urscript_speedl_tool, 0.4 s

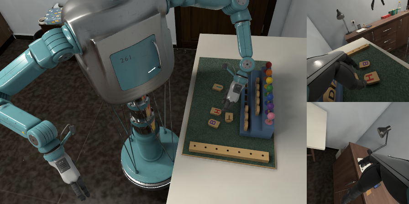R -364 849 356, 0 100 0, 53 0 -85, 96, tips 15 -12 123, 21 106 124, 4 106 125. L 212 1019 770, -38 93 1, 20 7 98, 24, tips 15 -20 124, 15 -74 125, 7 -43 74. Camera 1086, -9 77 63, 99 12 0

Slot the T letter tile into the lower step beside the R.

speedl(in_tool([0.000, 0.000, 0.000, 0.00, 0.00, 0.00]), a=5) # right
rq_move(0) # right
set_thumb([0.000, 0.000, 0.000]) # right
set_index([0.000, 0.000, 0.000]) # right
set_middle([0.000, 0.000, 0.000]) # right
speedl(in_tool([0.008, -0.002, 0.048, -0.12, 0.37, -0.03]), a=5) # left
rq_move(192) # left
set_thumb([0.000, 0.000, 0.000]) # left
set_index([0.000, 0.000, 0.000]) # left
set_middle([0.000, 0.000, 0.000]) # left
